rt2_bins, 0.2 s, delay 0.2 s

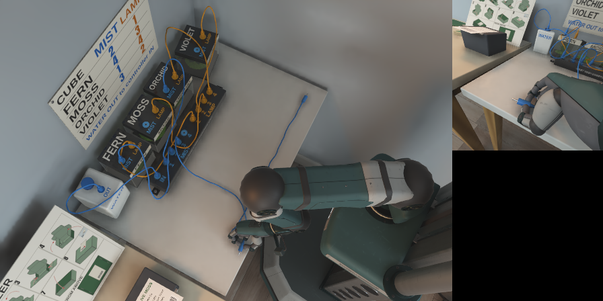R 312 260 10, -7 47 -88, 99 15 1, 1, tips 18 35 106, 20 57 107, 6 44 64. Base. Camera 253 470 1361, 19 -31 -93, -83 -56 2

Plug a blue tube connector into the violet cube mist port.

0 152 119 155 119 115 128 255 129 130 126 129 126 127 128 128 128 128 128 128
